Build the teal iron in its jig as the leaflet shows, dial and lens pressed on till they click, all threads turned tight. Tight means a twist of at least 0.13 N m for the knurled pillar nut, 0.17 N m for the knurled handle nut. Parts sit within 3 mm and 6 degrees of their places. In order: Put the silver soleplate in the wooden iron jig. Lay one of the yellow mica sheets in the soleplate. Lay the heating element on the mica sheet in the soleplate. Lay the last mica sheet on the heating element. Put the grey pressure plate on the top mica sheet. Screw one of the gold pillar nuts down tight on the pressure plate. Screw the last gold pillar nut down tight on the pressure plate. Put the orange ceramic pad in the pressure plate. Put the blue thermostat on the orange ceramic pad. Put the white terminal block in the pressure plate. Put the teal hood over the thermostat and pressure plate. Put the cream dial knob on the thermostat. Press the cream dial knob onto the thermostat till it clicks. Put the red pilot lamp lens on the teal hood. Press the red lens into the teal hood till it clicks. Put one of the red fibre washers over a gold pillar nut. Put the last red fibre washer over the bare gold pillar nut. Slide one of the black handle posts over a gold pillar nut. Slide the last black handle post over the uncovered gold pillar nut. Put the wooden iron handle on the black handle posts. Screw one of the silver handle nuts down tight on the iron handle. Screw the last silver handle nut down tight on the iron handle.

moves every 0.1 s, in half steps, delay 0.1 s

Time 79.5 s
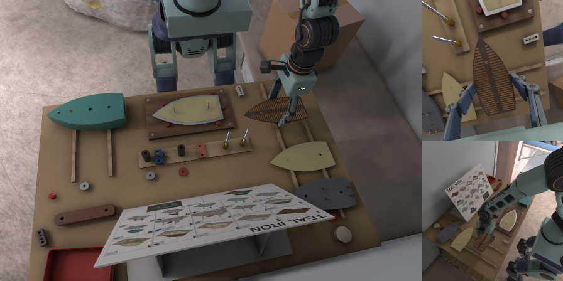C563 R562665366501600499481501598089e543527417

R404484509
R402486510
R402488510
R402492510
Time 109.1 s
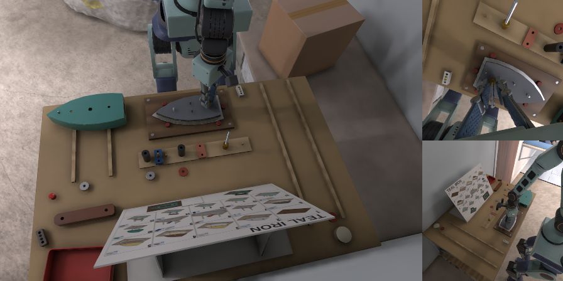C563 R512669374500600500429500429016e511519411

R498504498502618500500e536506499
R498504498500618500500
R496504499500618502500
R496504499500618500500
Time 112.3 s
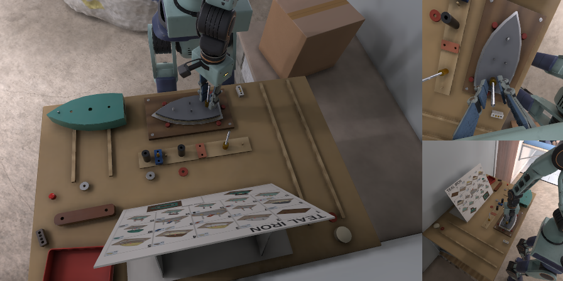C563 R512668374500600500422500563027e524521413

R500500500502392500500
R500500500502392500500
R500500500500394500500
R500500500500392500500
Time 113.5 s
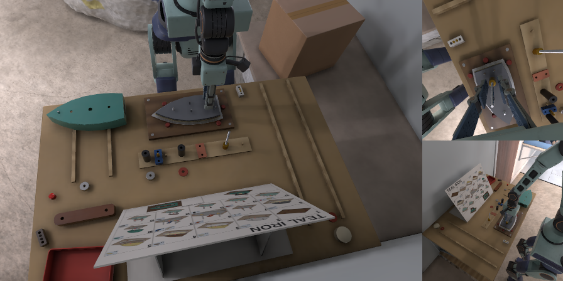C563 R511668373500600500523500403027e506519411

R500500500500392500500
R500500500500418500482
R500500500500460500500
hold
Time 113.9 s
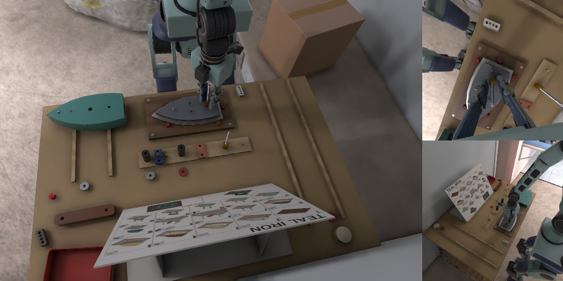C563 R511668373500600500579500439021e501519410

hold
hold
hold
R502500500500526500500
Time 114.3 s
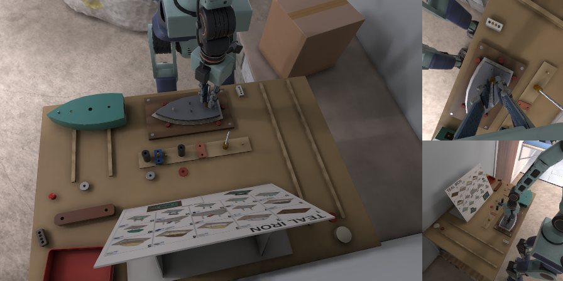C563 R511668373499600500580500440016e501519410

R502502500500572500500e523500502
R502502500500604500500
R502502500500614500500
R502502500500616500500
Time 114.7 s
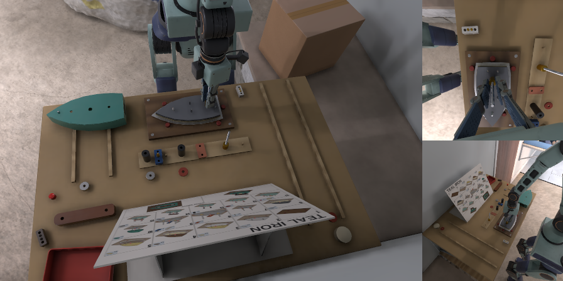C563 R511668374499600500535500406016e505519410

R502502500500616500500
R502502500500614500500
R502502500500616500500
R502502500500616500500
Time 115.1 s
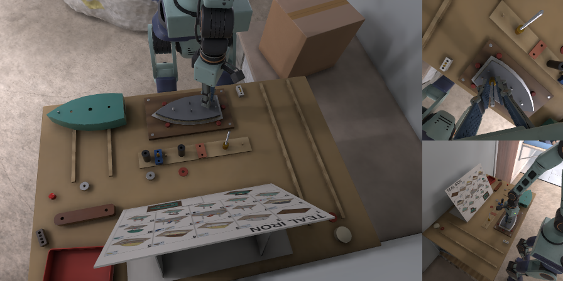C563 R511669374500600500450500413016e510519411

R502502498500614500500
R502502498500616500500e531504502
R502502498500616500500
R502502498500616500500
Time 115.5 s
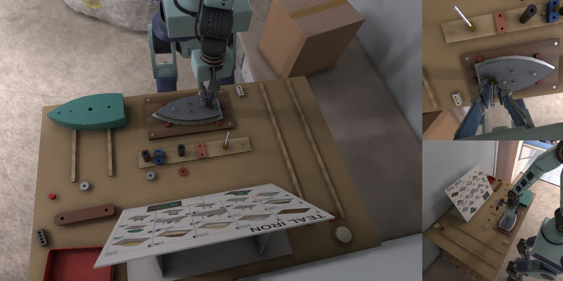C563 R512669374500600500402500483016e516520412

R502502498500614500500
R500502498498616500500
R500502498498616500500e537506503
R500502498500618500500
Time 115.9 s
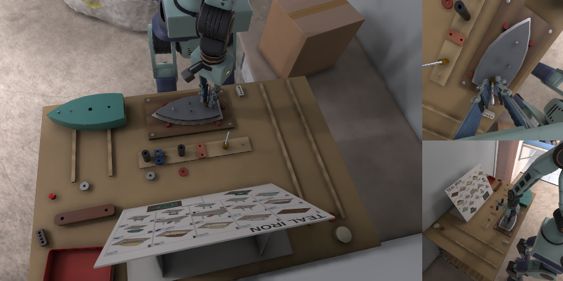C563 R512669374500600500423500563016e522521413

R500502498500616500500
R500502498500614500500
R500502500500614502500
R500502500500616502500
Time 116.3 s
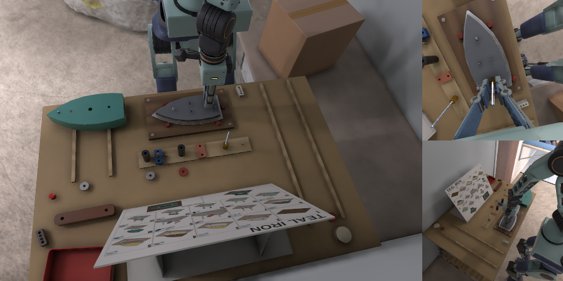C563 R512669374501600500499500600016e530523413

R500502500500616500500e552520506
R500502500500590500500
R500502500500542502500
hold
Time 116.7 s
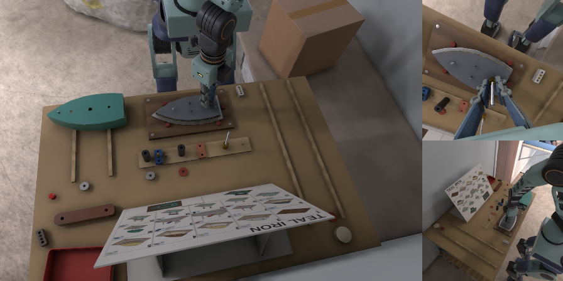C563 R512669373500600500566500575016e539526415

hold
R500500500500500500510
hold
hold
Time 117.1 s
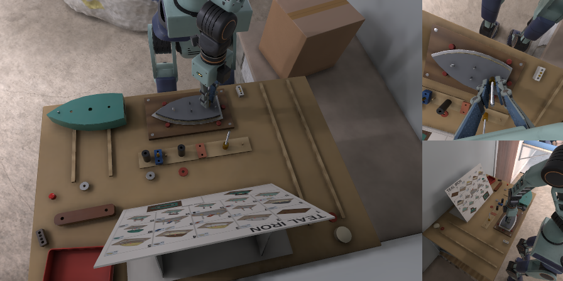C563 R512669373500600500567500574019e540527415

hold
R500500500500490500500
R500500500500450500500
R500500502500408500500
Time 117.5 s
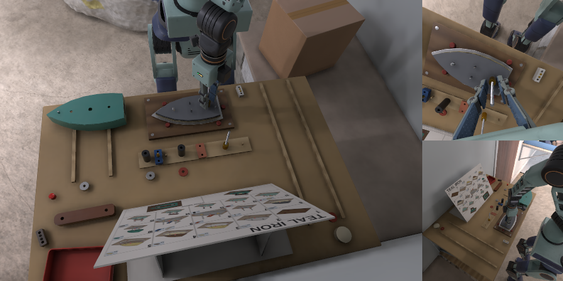C563 R512669373500600500561500579026e540526415

R500500502500390500500
R500500500500388500500
R500500498500386500500
R500500498500384500500
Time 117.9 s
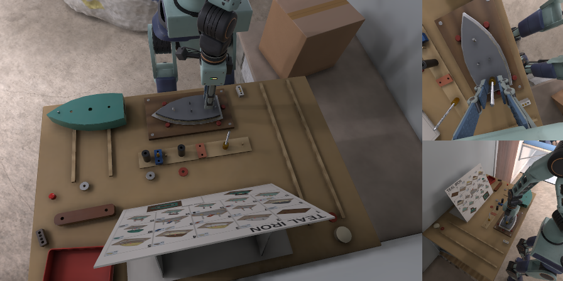C563 R512669374500600500482500598027e531523414

R500500500500388500500
R500500500500388500500
R498500502500386500500
R498500500500386500500
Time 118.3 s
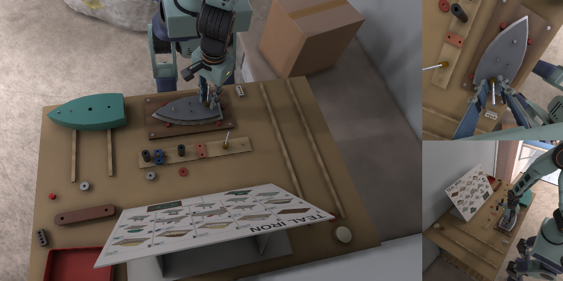C563 R512669373500600500413500550026e522521413

R500500500502388500500e476496495
R502500500502388500500
R500500500500384500500
R498500500500386500500
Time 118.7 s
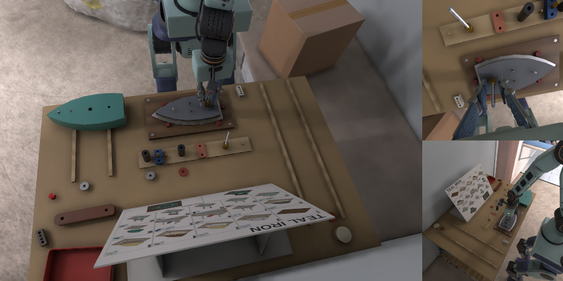C563 R512669374500600500406500465027e516520412

R500500500500388500500
R502500500500388500500
R500500500500388500500
R498500500500386500500
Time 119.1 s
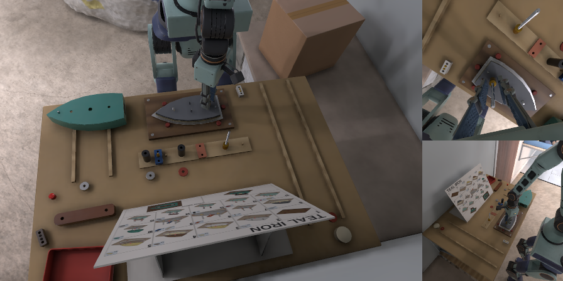C563 R512669374500600500466500406026e510519411

R500500500500388500500
R500500500500388500500e481500498
R500500500500386500500
R500500500500396500482
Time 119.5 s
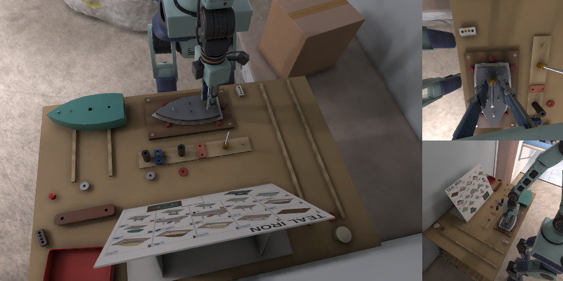C563 R512669373499600500550500414026e505519410

R500500500500436500500
R500500502500478500500
hold
hold
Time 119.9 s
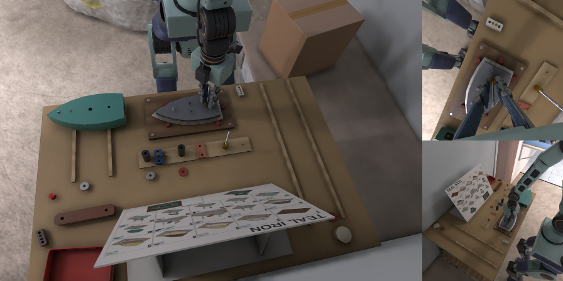C563 R511669373499600500580500440017e502519410

hold
R500500500500510500500
R500500502500550498500
R500500502500592498500
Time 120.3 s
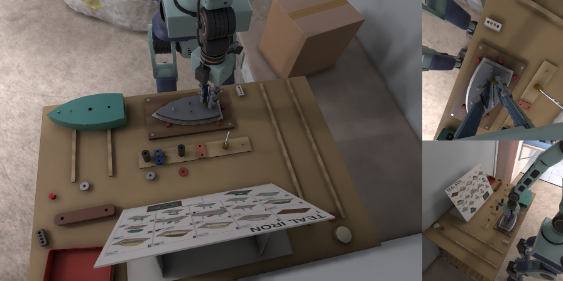C563 R511669373499600500576500435016e502519410

R502500502502612500500
R502500500502614500500
R502500500500614500500
R502500500500614500500
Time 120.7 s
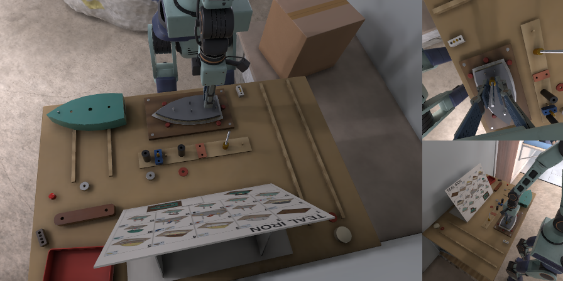C563 R511669374500600500502500400016e506519410

R502500500500614500500
R502500500500614500500e531502502
R502500500500612500500
R502500500500614500500
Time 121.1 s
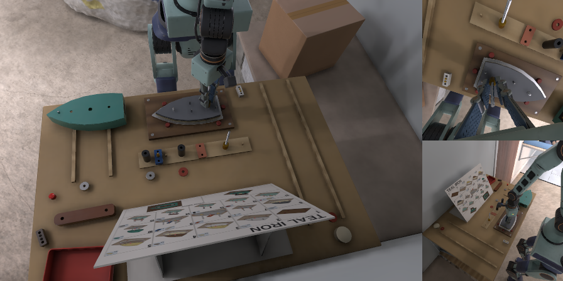C563 R512669374500600500425500434016e512519411

R502500500500616500500
R502500500500616500500
R500500498500614500500
R500500498500614500500
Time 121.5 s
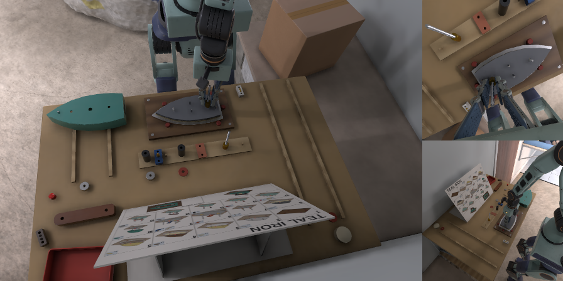C563 R512669374500600500401500516016e518520412

R500500498500612500500e536508505
R500500500500616500500
R500500500498616500500
R500500500498614500500
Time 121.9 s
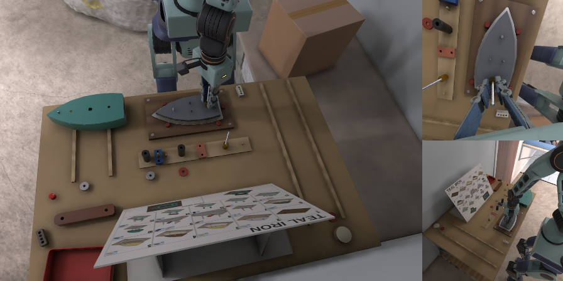C563 R512669374500600500448500586016e525522413

R500500500500614500500
R500500500500616500500
R500500500500614500500e550518506
R500500500500606500500
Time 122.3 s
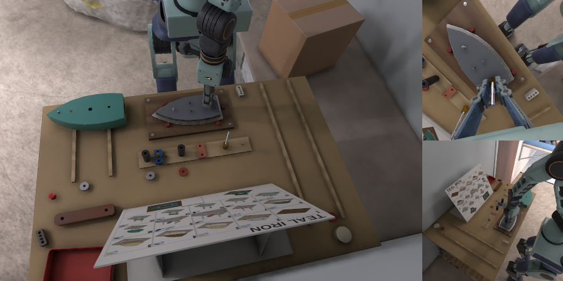C563 R512669374501600500533500594016e533524414

R500500500500564502500
R500500500500522502500
hold
hold
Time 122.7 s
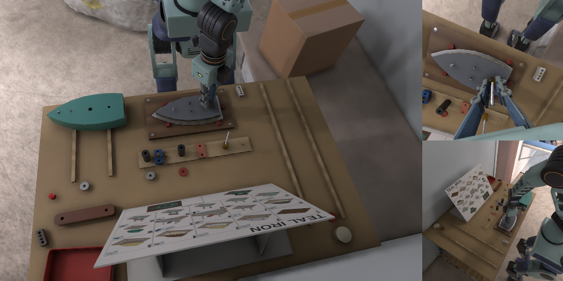C563 R512669373500600500567500574016e541527415

R500500500500500500510
hold
hold
hold
R500500502498474500500
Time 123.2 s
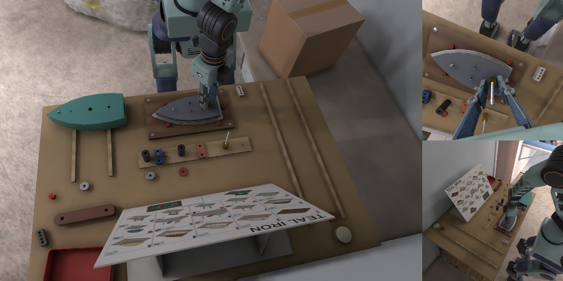C563 R512669373500600500567500574027e540527415

R500500502500430500500
R500500500500398500500
R500500498500388500500
R500498500500388500500
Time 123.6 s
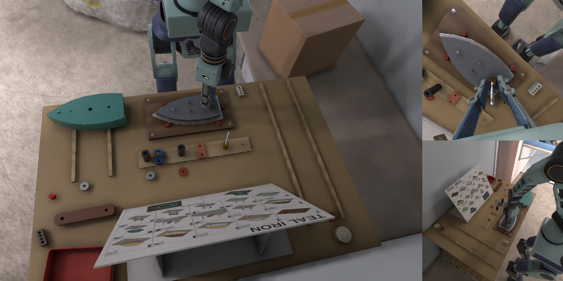C563 R512669374500600500528500596026e535524414

R500498500500390500500
R500500500500388500500
R500500500500388500500
R500500500500388500500
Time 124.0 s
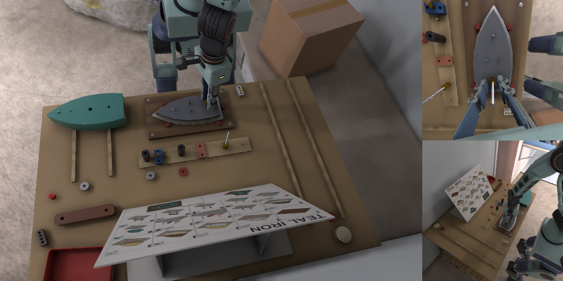C563 R512669374500600500446500584026e526521413

R500500500500390500500
R500500500500390500500
R500500500500390500500e480498494
R500500500500390500500
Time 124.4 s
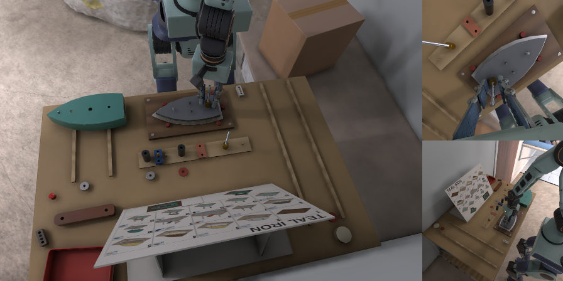C563 R512669374500600500401500514026e518520412

R500500500500390502500
R498500500500390500500
R500500500500390500500
R500500500500388500500
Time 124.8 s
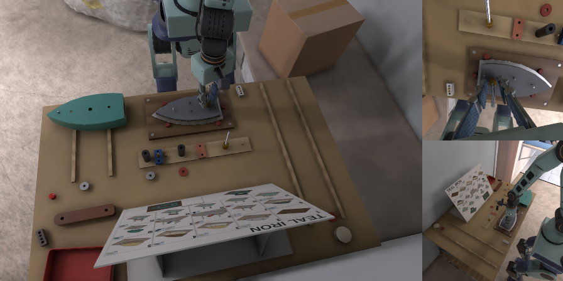C563 R512669374500600500424500435027e513519411

R500500500500390500500
R500500500500390500500
R500500500500388500500
R500500500500390500500
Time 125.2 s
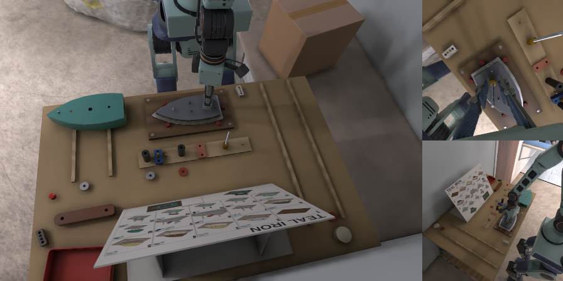C563 R512669374500600500500500400026e507519410

R500500500500390500500
R500500500500390500500
R500500500500388500500e481502498
R500500500500416500482
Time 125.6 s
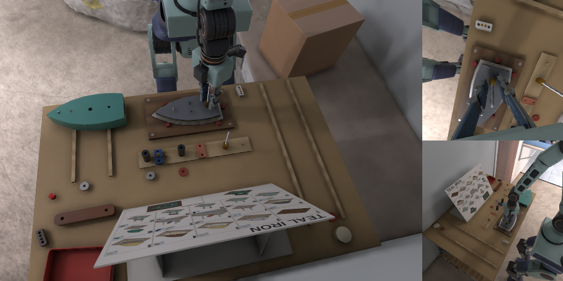C563 R512669373500600500575500434026e501519409

R500500502500460500500
hold
hold
hold
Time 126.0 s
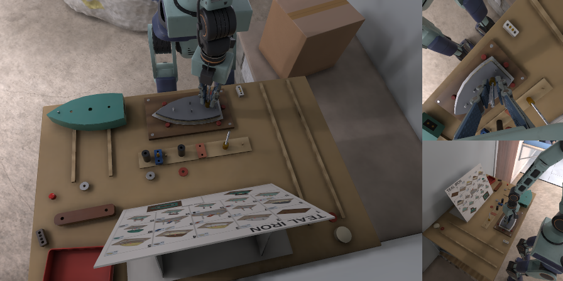C563 R512669374500600500595501468017e500520409

hold
hold
hold
R500500500500526500500
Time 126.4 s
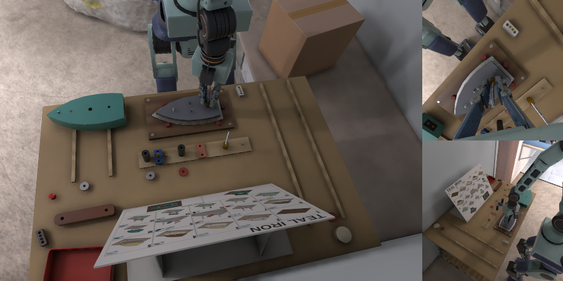C563 R512669374500600500595501467016e500520409

R500502500500572500500
R500502500500604500500
R500502500500612500500
R500502500500616500500
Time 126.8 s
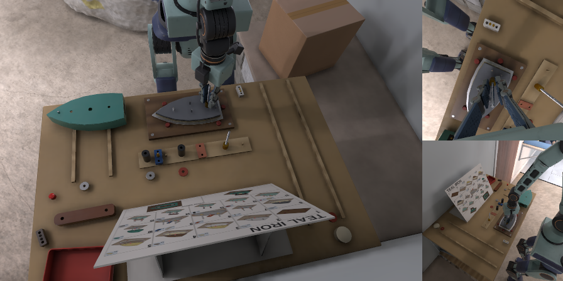C563 R512669374500600500570500429016e503519409

R500502500500614500500
R500502500500614500500
R500502500500614500500
R500502500500614500500
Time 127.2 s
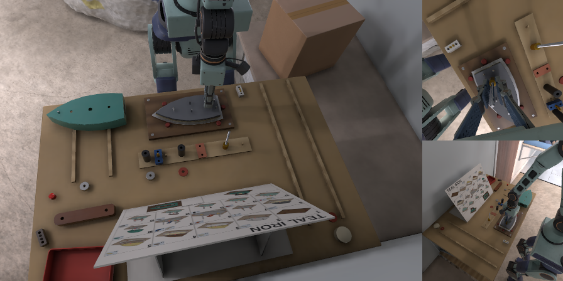C563 R512669374500600500490500401016e508519410

R500502500500614500500
R500502500500616500500
R500502500500614500500e535504503
R500502500500614500500
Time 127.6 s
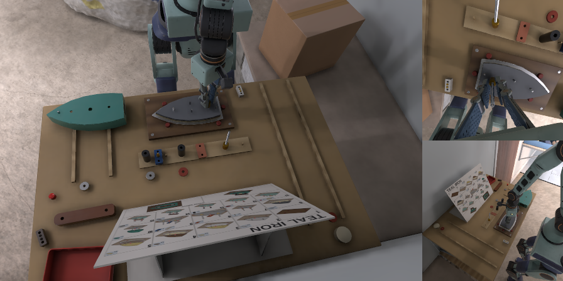C563 R512669374500600500417500444016e513519411

R500502500500614500500
R500502500500616500500
R500502500500616500500
R500502500500614500500
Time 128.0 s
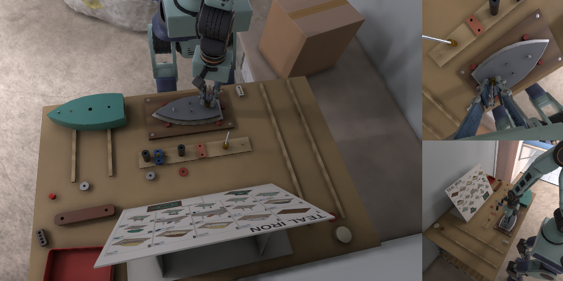C563 R512669374500600500404500527016e520520412

R500502500500614500500
R502502500500614500500
R502502500500612500500
R502502500500614500500
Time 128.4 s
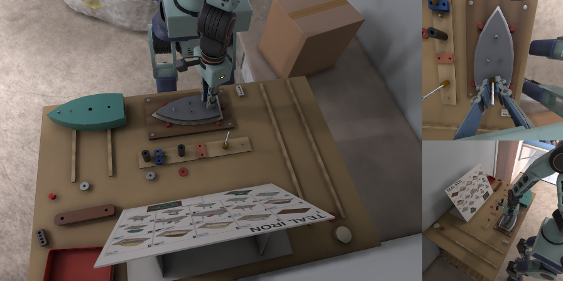C563 R512669374500600500459500591016e528522413

R500502500500614500500e546516505
R500502500500588500500
R500502500500544500500
R500502500500514500500
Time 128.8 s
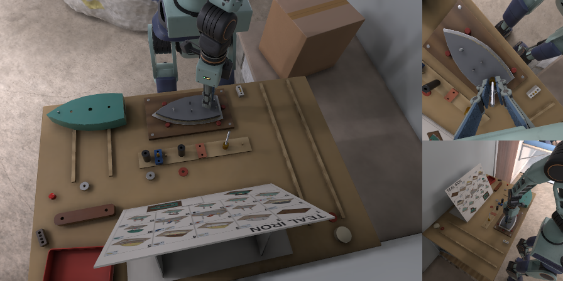C563 R512669374500600500535500594017e536525414

hold
hold
R500502500500538500500
R500502500500572500500
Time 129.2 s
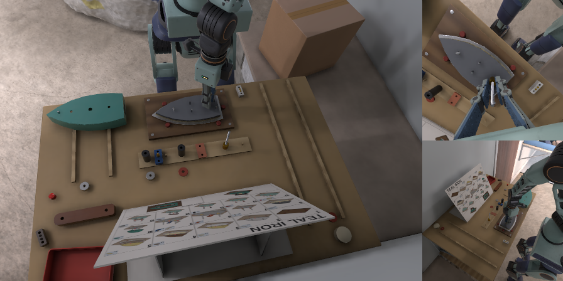C563 R512669374500600500540500591016e537525414

R500502500500554500500
hold
hold
R500502502500502500511
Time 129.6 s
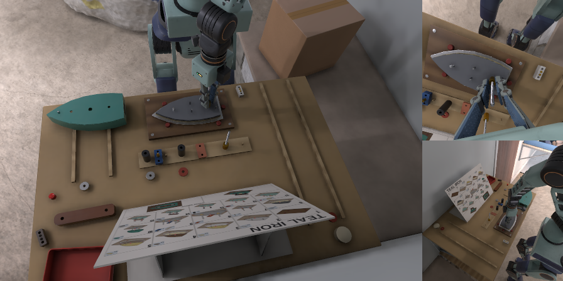C563 R512669373500600500569500573016e541527415

hold
hold
hold
R500494500
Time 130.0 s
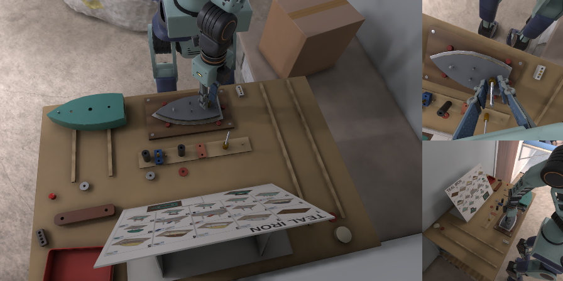C563 R512669374500600500569500572027e541527415

R500470500
R500444500
R500428500e489472569
R502424498500498500504
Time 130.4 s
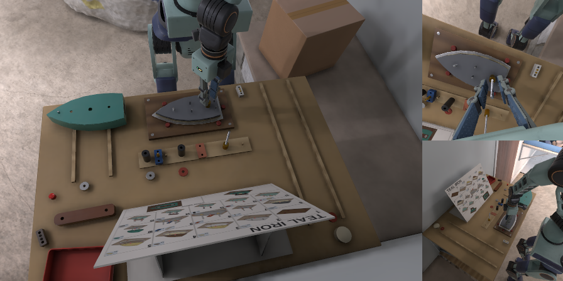C563 R512662374500600500570500572027e539524421

R502422500
R502426498500494502500
R509436486500458502500
R519454472500420502500
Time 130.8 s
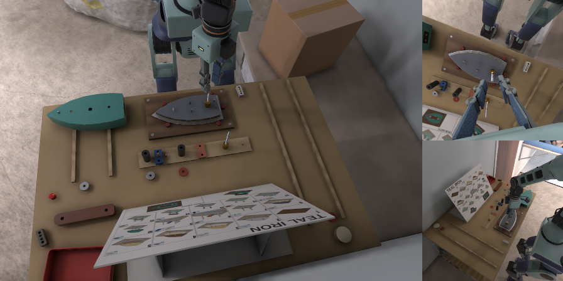C563 R512646373500600499568500573031e534518437

R524474456502404500500
R526490446502400500500
R525502442500402500500
R525512442498400500500
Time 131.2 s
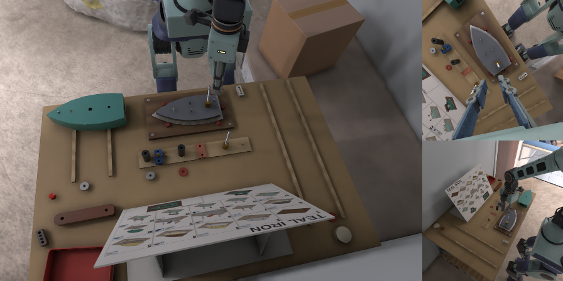C563 R517639365500600500508500600031e525516434

R522518445500402500500
R520522445500402500500e523520444
R518526445500400498500e518522445
R514528446498400498500
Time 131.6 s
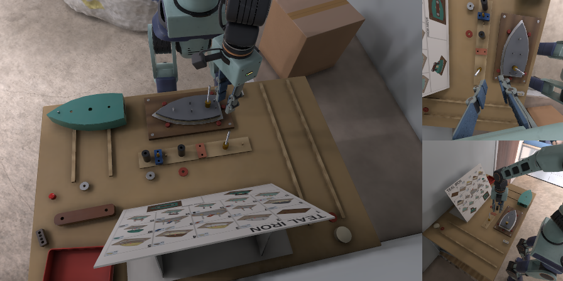C563 R522643352499600501438499578031e530520422

R511528451498402498500
R510528457500408498500
R505522474500444498500
R500514492
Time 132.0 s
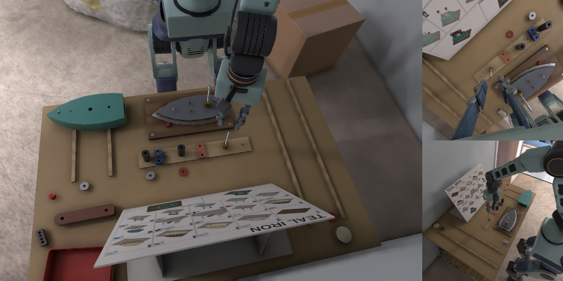C563 R525649341500600501401500515031e531525410

R500504500498498500500
hold
hold
hold
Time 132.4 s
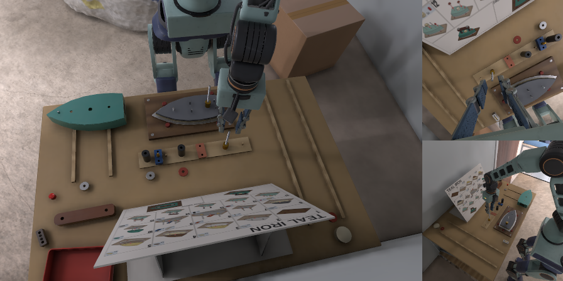C563 R525651340500600500400500507031e531525408

R500528502
R503554504
R503566504
R500564502
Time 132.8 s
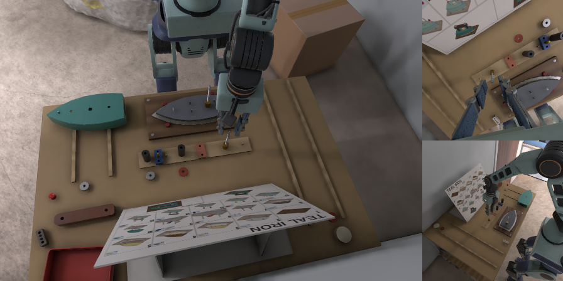C563 R525657341500600500400500507031e532528405

R498566502
R498562500
R500550500e511526471
R502536500
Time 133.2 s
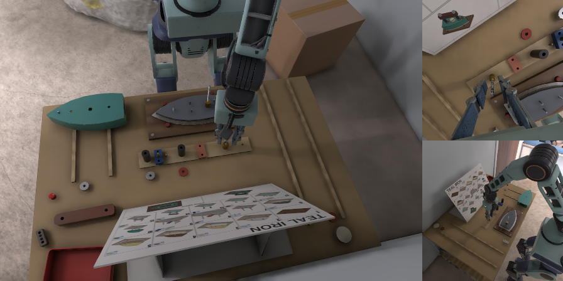C563 R525671341500600500400500507031e535534396

R500520500
hold
hold
hold
